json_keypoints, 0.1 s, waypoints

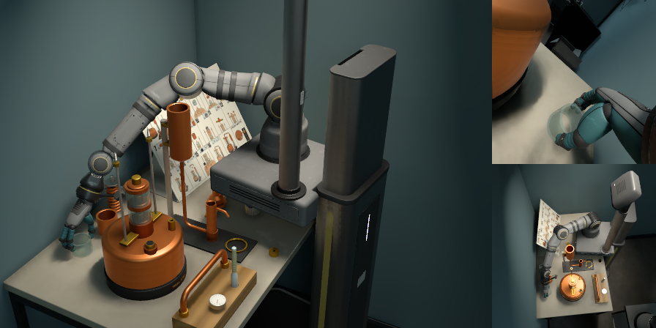R 383 476 774, 0 -1 -100, 7 100 -1, 50, tips 13 9 104, 17 72 106, 3 72 105. Base. Camera -757 1298 1841, 50 -69 -53, -81 -59 0
{"arm": {"points": [383.2, 476.3, 894.0, 380.2, 440.4, 774.2, 385.1, 510.7, 773.8], "thumb": [12.5, 9.0, 104.4], "index": [17.5, 71.9, 105.6], "middle": [3.2, 72.3, 105.0]}, "base": [0.0, 0.0, 0.000]}

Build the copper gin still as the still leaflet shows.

{"arm": {"points": [384.0, 476.0, 894.3, 380.8, 448.0, 774.4, 385.1, 503.4, 774.2], "thumb": [13.6, 19.6, 103.5], "index": [17.4, 64.0, 104.6], "middle": [3.3, 66.3, 104.0]}, "base": [0.0, -0.1, 0.000]}
